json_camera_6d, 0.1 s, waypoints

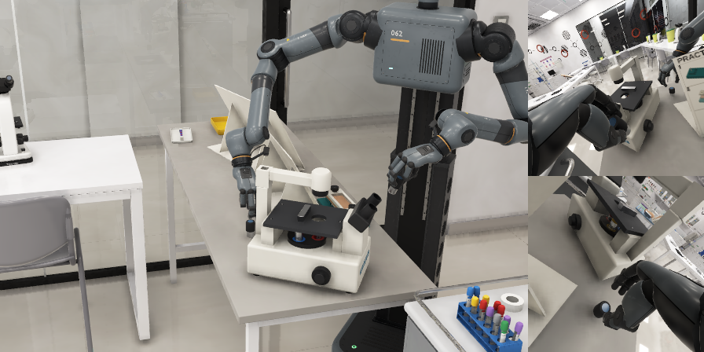R -39 105 2216, -1 92 39, 24 38 -89, 45, tips 17 16 123, 26 77 125, 6 77 125, -13 40 66. L 382 11 2024, -39 79 47, 81 5 58, 22, tips 17 -27 123, 25 -65 125, 6 -66 124, -14 -42 56. Base. Camera 1059, 2 -92 -39
{"right": {"position": [-0.039, 0.105, 2.216], "rotation": [0.970, -0.083, 0.229, 0.244, 0.378, -0.893], "gripper": 0.045, "thumb": [0.017, 0.016, 0.123], "index": [0.026, 0.077, 0.125], "middle": [0.006, 0.077, 0.125], "ring": [-0.013, 0.040, 0.066]}, "left": {"position": [0.382, 0.011, 2.024], "rotation": [-0.438, -0.610, 0.660, 0.811, 0.048, 0.583], "gripper": 0.022, "thumb": [0.017, -0.027, 0.123], "index": [0.025, -0.065, 0.125], "middle": [0.006, -0.066, 0.124], "ring": [-0.014, -0.042, 0.056]}, "base": [0.000, 0.000, 0.000]}

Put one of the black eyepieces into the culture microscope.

{"right": {"position": [-0.039, 0.105, 2.216], "rotation": [0.972, -0.082, 0.220, 0.234, 0.378, -0.896], "gripper": 0.046, "thumb": [0.017, 0.016, 0.123], "index": [0.027, 0.078, 0.125], "middle": [0.006, 0.078, 0.125], "ring": [-0.013, 0.041, 0.066]}, "left": {"position": [0.378, -0.011, 1.933], "rotation": [-0.632, -0.695, 0.343, 0.577, -0.126, 0.807], "gripper": 0.008, "thumb": [0.018, -0.041, 0.120], "index": [0.024, -0.058, 0.123], "middle": [0.006, -0.059, 0.122], "ring": [-0.013, -0.041, 0.057]}, "base": [0.000, 0.000, 0.000]}
